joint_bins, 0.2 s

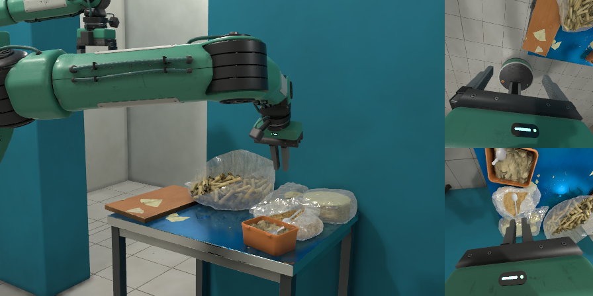R joints 109 68 -118 91 -89 58 15, 659 -498 935, 38 5 -92, -12 99 1, 13. L joints 113 23 -91 90 -69 98 -112, 575 56 1147, 0 0 -100, 0 -100 0, 110. Torso joints 592. Camera -469 -1044 1237, 82 53 -20, 54 -84 2

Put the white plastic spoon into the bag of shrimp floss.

done
